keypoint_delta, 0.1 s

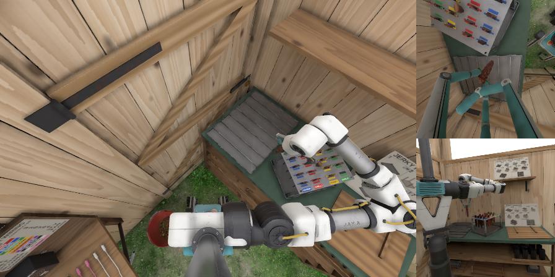R 352 770 309, 18 93 32, -97 22 -11, 45, tips 0 -20 200, -38 -22 122, -19 11 200. Base. Camera 1083, 0 91 42, 100 1 0

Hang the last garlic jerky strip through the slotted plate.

R557477476493495517506498503t500501499i500500500m502497500 B500500500
